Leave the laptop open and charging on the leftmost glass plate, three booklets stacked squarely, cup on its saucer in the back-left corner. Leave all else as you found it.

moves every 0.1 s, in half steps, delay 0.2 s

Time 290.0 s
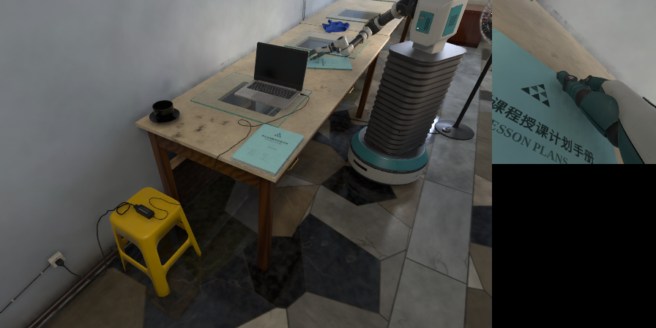C540 R616705771463593506408462515017t569588587i530615617m505625624r481617618l457599602e721655809

R576500440
R574500441m501495502
R573498443
R570498446i500499501
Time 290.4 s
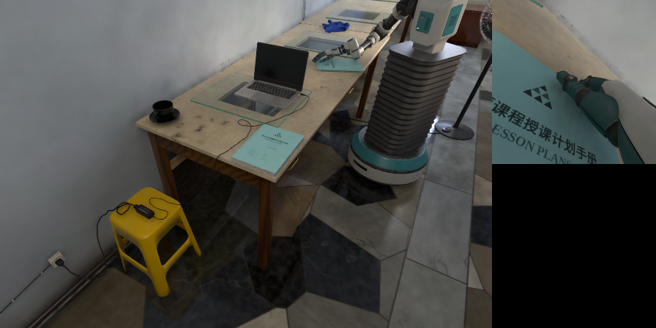C540 R630705760463593506409462515017t569588587i530615618m505625624r481617618l457599602e733663804

R562498452
R548496463
R523480481i501498501r501497501
R502460499i501497501m500496501r501496502
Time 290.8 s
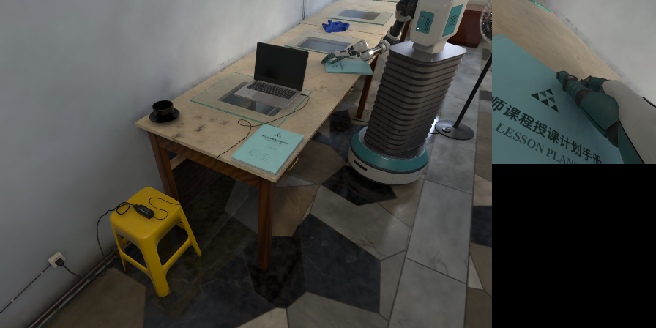C540 R644704750463593506408462515017t569588587i530617617m506623625r480619618l457599602e752676786

R493434504504498507500i501497501m500499500r501496502
R492418503509496514500i500500499m500503499r500499500
R499410498512496519500r500501499
R504412495513496520500i499502499m499503499r499502499
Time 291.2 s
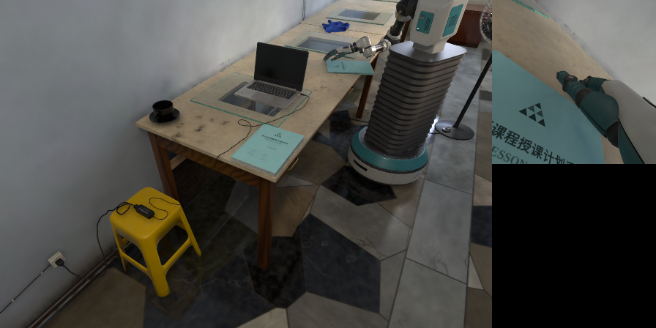C540 R644694751459591508410459512015t569588587i531614618m506621625r481614620l457599602e748673792

R505442497509498514500
R502474496i500501500
R501496497501500502500
hold
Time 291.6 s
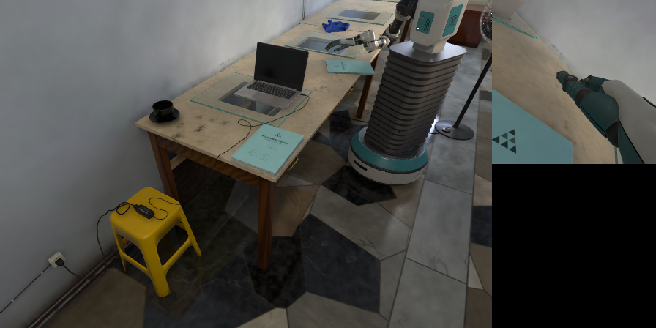C540 R644682751451586512414450508017t569588587i530616617m505624624r481616619l457599602e747671795

R501498497
hold
B500502499
B500507495
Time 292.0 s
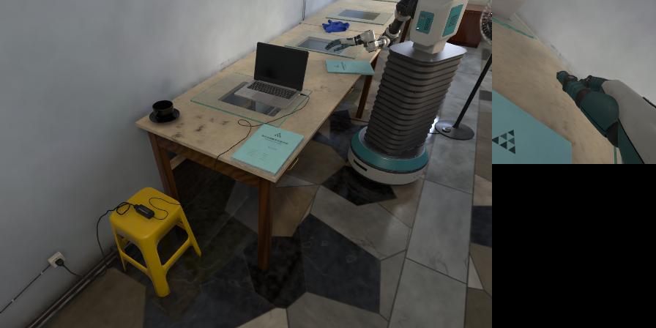C540 R644682751450586512414449508017t569588587i530616617m505624624r481616619l457599602e747671795

B500514488
B501523481
B501531476
B501539470
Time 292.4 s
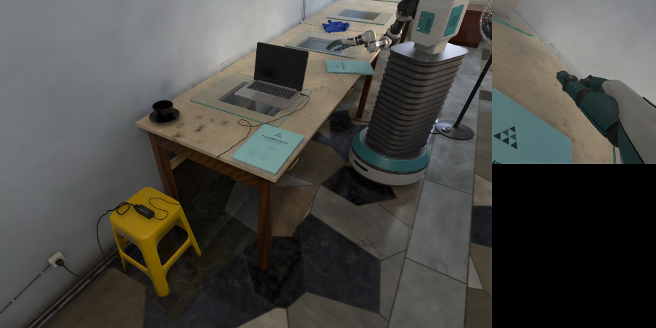C540 R646682750451586513414450510017t569588587i530616617m505624624r481616619l457599602e750671792

B502545464
B503551459
B503557455
B503561451
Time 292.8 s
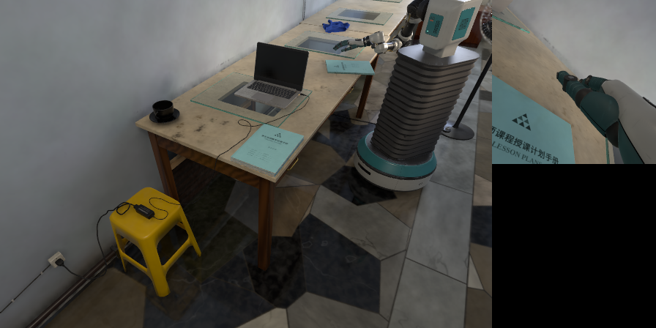C540 R658682746452586518416449518017t569588587i530616617m505624624r481616619l457599602e764671779

B504565447
B504569444
B504572443
B505574441
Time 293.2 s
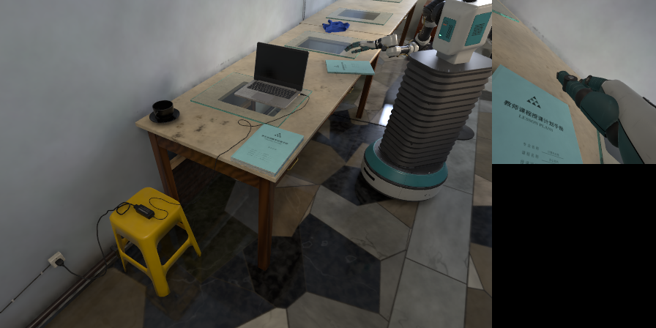C540 R675682737455586524419449530017t569588587i530616617m505624624r481616619l457599602e784671756

B505574441
B505574441
B505574441
B505571443
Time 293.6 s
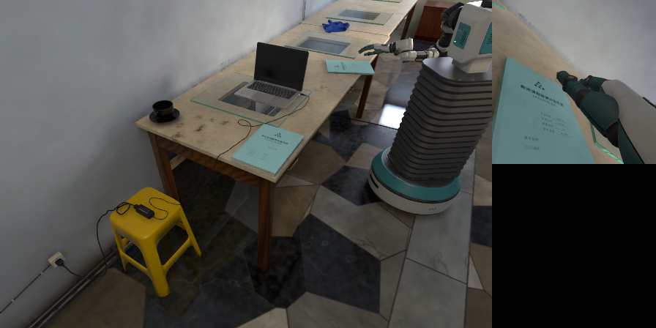C540 R693682723460586532426449543017t569588587i530616617m505624624r481616619l457599602e803671724

B504569445
B503564448
B503561450
B503556455
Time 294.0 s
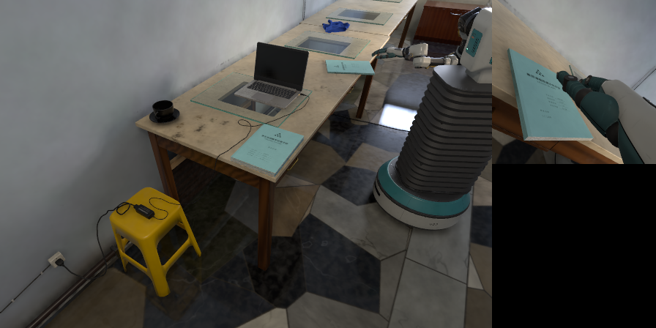C540 R708682707466586538434449555017t569588587i530616617m505624624r481616619l457599602e817671690

B503551460
B502544465
B502537470
B501530476
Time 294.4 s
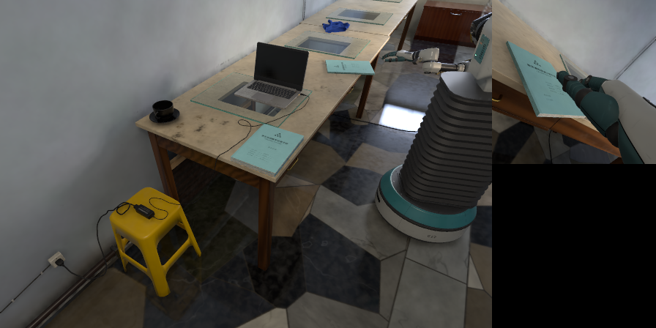C540 R718682694471586542441449563017t569588587i530616617m505624624r481616619l457599602e824670662

B500522482
B500515488
B500507494
hold
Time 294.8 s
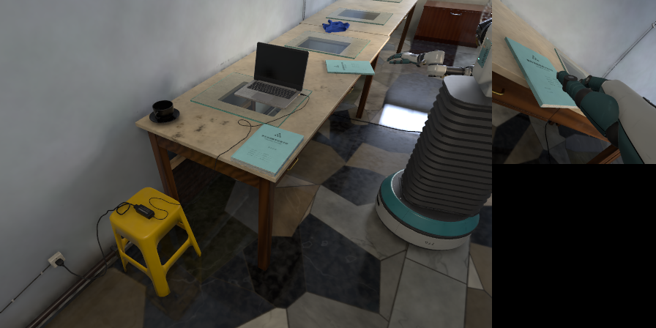C540 R723682686474586544446449567017t569588587i530616617m505624624r481616619l457599602e827670644

hold
hold
hold
hold
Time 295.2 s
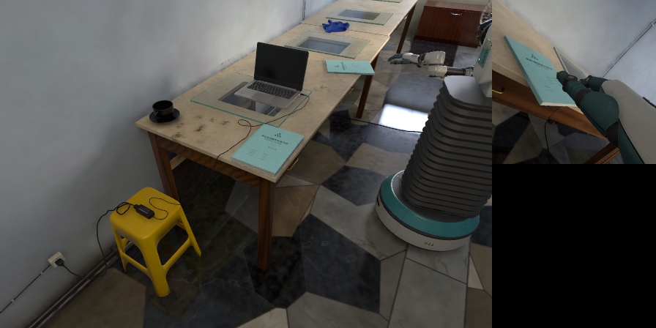C540 R723682686474586544446450567017t569588587i530616617m505624624r481616619l457599602e827670643

hold
hold
hold
Rt500499501
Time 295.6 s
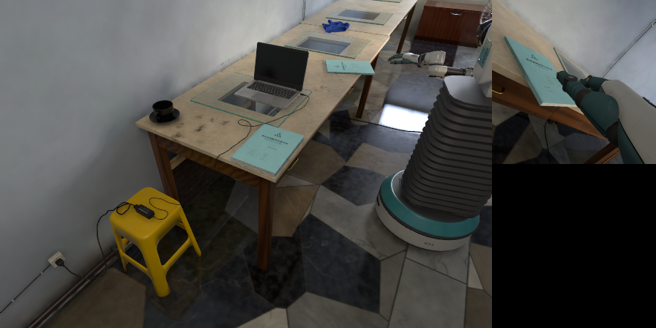C540 R723682686474586544446449567017t569588587i530616617m505624624r481616619l457599602e827671643

Rt505484510i498498502m500498500r501500500
Rt498451529i494494505m500493501r502498501l502501501
Rt470421537i492491506m499488501r504494502l507502501
Rt447422527i493491505m499489501r506492503l509504501
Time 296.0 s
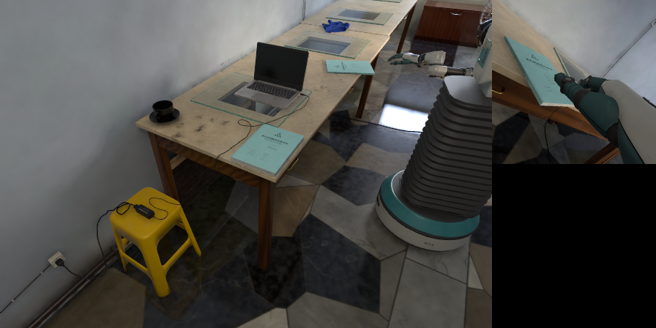C540 R723682686474586544446449567024t572580592i529616618m505622625r481616619l457599602e827671643

Rt450448511m499490500r505493502l510504499
Rt470471498l509502500
Rt487487497
Rl503500500
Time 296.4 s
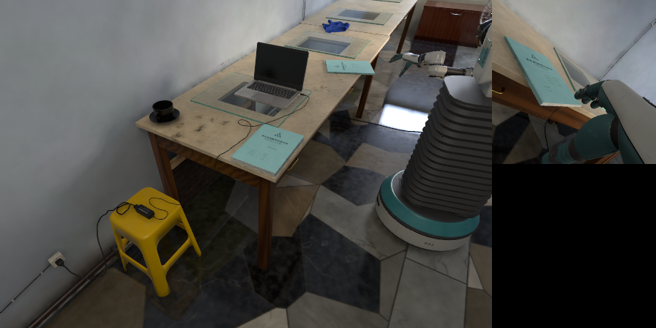C540 R723682686474586544446449567095t523497626i521606624m504608626r487608621l468604602e827671643

R491496494502494499500t497511500i500487501m500490500r500490500l502494503
R478498483504482495500t499513501i500485501m500488500r500488500l501492504
R465498475504470491500t500513501i500487500m500488500r500488500
R460498471505462490500i500489500m500488500r500488500l500495502
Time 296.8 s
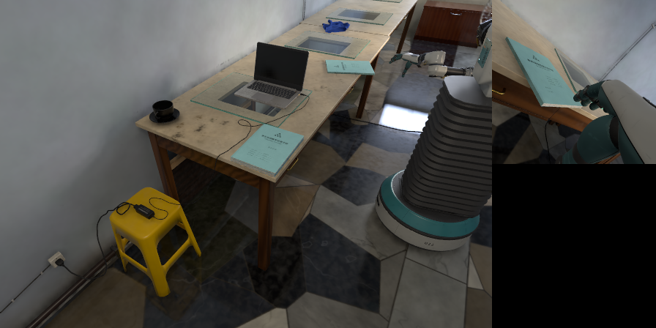C540 R722682686474586544444449566092t515493624i521598626m504601625r488602622l472601604e827671643

R462498470508460490500i500487500m500488500r500488500l500492503
R465500470509462492500t500502498i500488500m500488500r500488500l500488503
R464500469508462495500t500509499i500495500m500489500r500489500l500489502
R464498469510462496500t500511500i500497500m500495500r500495500
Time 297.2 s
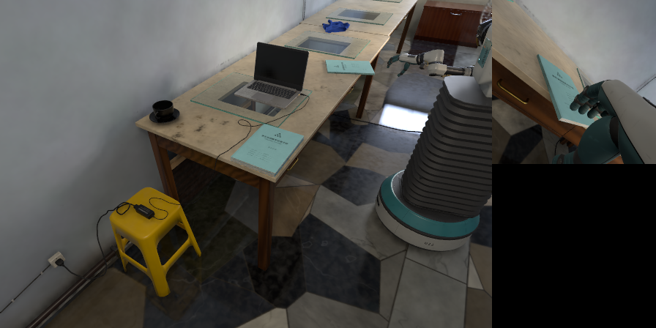C540 R714682680468586540424451544063t515504625i521580625m504584625r488584622l472589609e825671644

R465498470511462498500t500503500m500499500r500496500l500495500
R465500470512462500500t501516499i500489499m500495499
R465500470513462501500t500504500i500499500m500498500
R466500472512462504500t500501500i500501500m500499500
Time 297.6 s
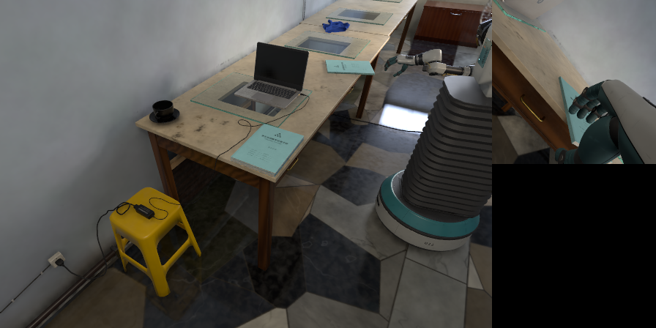C540 R708682675461584538416451522051t515512624i521577625m504579625r488578622l472581609e825671646

R467500474513464509500t499497500i500505500m500501500
R466502476512464511500
R464502480511468517500i500501500
R463502486507472522500
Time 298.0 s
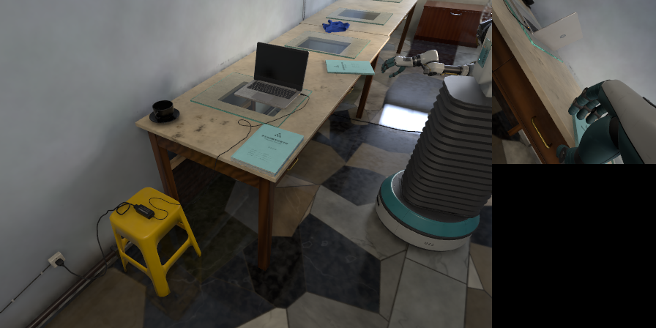C540 R701682670449579533415447496045t515516624i521576625m504577625r488577622l472580609e824669649

R464502495501478528500
R466502502492486533500
R470504509486494535500
R476504510482500535500
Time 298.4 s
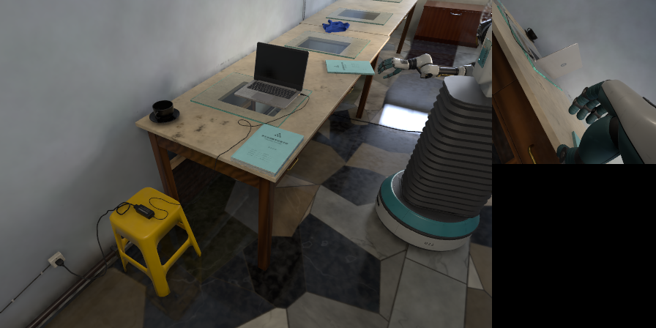C540 R693683668429566524430432480045t515517624i521577625m504577625r488577622l472580609e821672648

R479502508481504533500
R482502509482508535500
R484502512486512535500
R489500516492514536500
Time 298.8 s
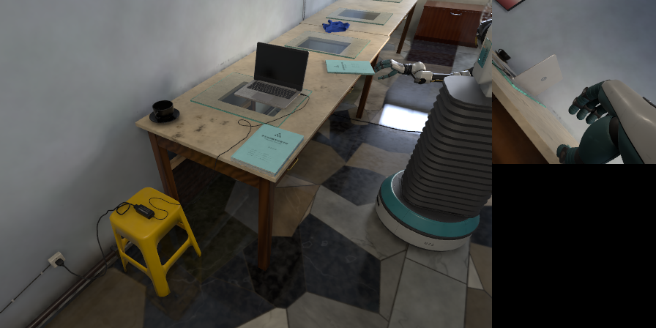C540 R688683670415550518448415491045t515517624i521577625m504577625r488577622l472580609e816678641

R496494519499514536500
R503486524505516535500
R510484531509520532500
R516486537506524529500
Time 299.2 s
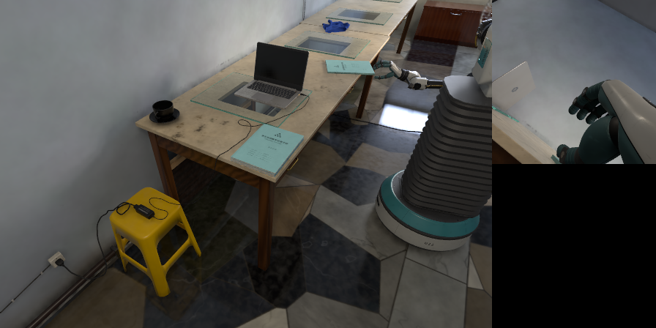C540 R686682674408531524467406497045t515517624i521577625m504577625r488577622l472580609e812682635

R521492541504528526500
R523496544505532523500
R526502545503536519500
R529506546501538516500
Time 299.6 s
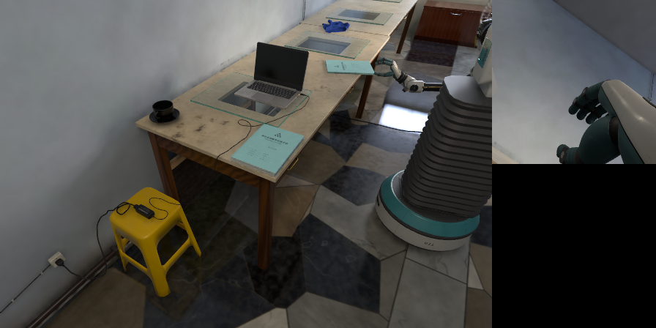C540 R690679682409512541486401497045t515517624i521577625m504577625r488577622l472580609e809683633

R532512544500538514500
R534516542499538510500
R532526536498534508500
R526540526497528507500
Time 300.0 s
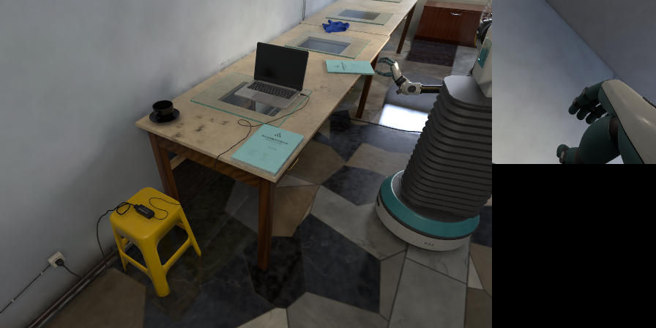C540 R697681693422502562497400498045t515517624i521577625m504577625r488577622l472580609e806685631

R518558517498518504500
R508576509498510501500
R501572502
R499544498
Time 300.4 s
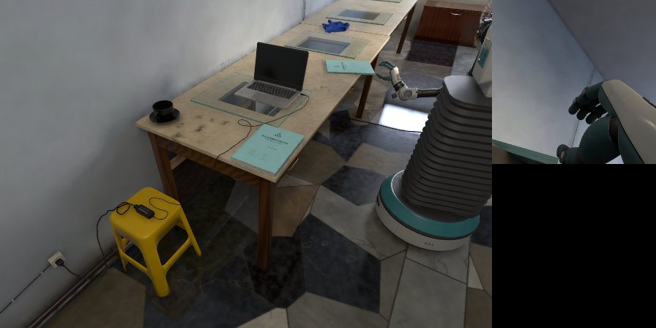C540 R702691698433500575500400500045t515517624i521577625m504577625r488577622l472580609e801686629

hold
R501498497
hold
hold
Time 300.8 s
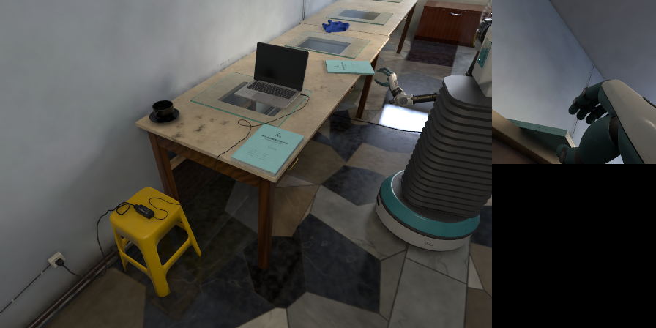C540 R702699699434500575500400500045t515517624i521577625m504577625r488577622l472580609e795688627

hold
R500498500
R498498504
R496498505
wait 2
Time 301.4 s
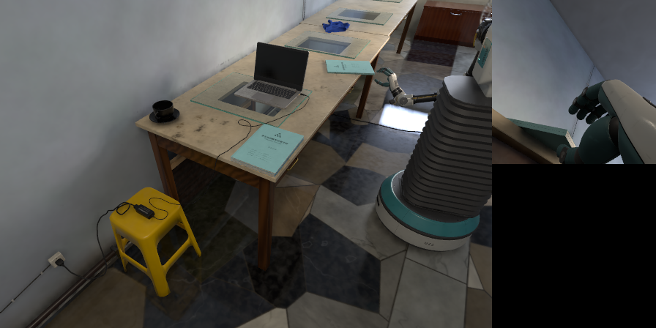C540 R702699699434500575500400501045t515517624i521577625m504577625r488577622l472580609e795688627

hold
R482496521t500505500i500495500m500495500r500495500l500496500
R465496541
R451494554r500495500l500496500
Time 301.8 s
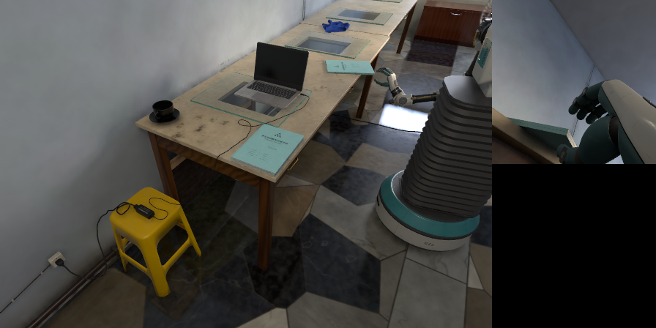C540 R702699699434500575500400500045t515517624i521577625m504577625r488577622l472580609e795688627

R450498553t500504500i500496500m500496500r500496500l500496500
R452496551r500497500l500496500
R457494548t500503500i500498500m500499500
R474494530t501516496i500492498m500496499l500498500
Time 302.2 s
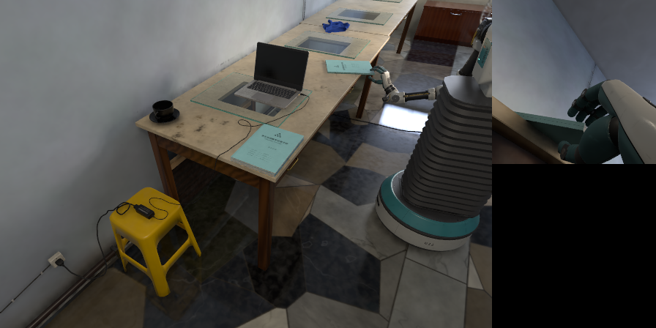C540 R693699709434500575500400500035t515522624i521571625m504572625r488571622l472575609e784687634

R490496511t501506499i500497500m500498500
Rt502516496i500491498m500495499
Rt499497502i500499501m500497501r500495500l500495500
Rt499497502i500498501m500496501
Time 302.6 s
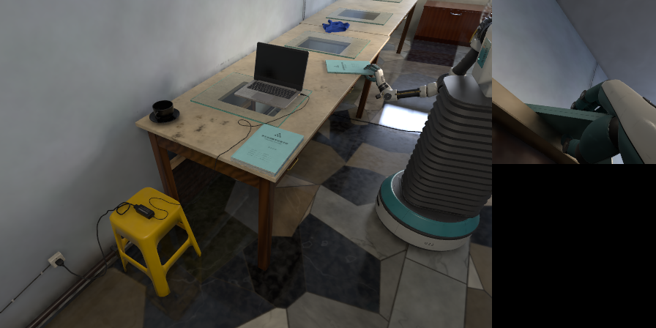C540 R687699716434500575500400500018t516533622i521565624m504568625r488570622l472572609e776686638

Rt499491502i500500501m500497500r500495500l500495500
Ri500497501m500495500r500495500l500494500
Ri500495500m500495500r500495500l500494500
Ri500495500m500496500r500495500l501494500
